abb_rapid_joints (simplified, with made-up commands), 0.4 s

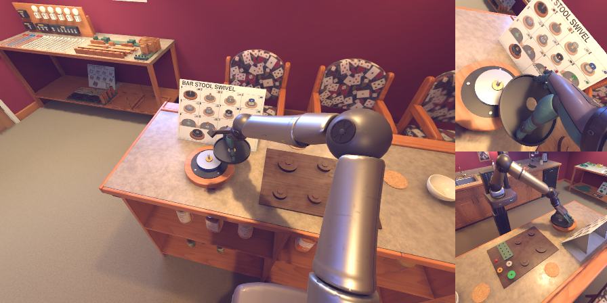R joints -2 52 39 81 121 -28 -138, 624 300 130, -6 3 -100, 91 42 -4, 96, tips 12 -17 121, 23 116 120, 5 153 102, -17 117 118, -39 126 82. Torso joints 888. Base. Camera 22 173 774, 67 15 -73, 22 -98 0
MoveAbsJ [-1.6,51.7,39.1,81.5,120.9,-28.1,-137.7], v10, fine, tool0;
g_MoveTo 96.0;
Set_thumb [12.0,-16.5,120.9];
Set_index [23.3,116.1,119.7];
Set_middle [4.5,152.9,101.9];
Set_ring [-17.3,116.7,118.2];
Set_little [-39.3,125.9,81.7];
Set_torso [888.3];
Set_base [0.0,0.0,0.0];

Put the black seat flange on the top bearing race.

MoveAbsJ [-10.2,53.5,39.1,76.4,120.2,-31.2,-135.9], v200, fine, tool0;
Set_thumb [15.2,-34.5,111.0];
Set_index [24.6,121.3,116.5];
Set_middle [4.3,152.4,102.4];
Set_ring [-19.5,128.9,111.3];
Set_little [-39.3,126.1,81.7];
Set_torso [887.5];
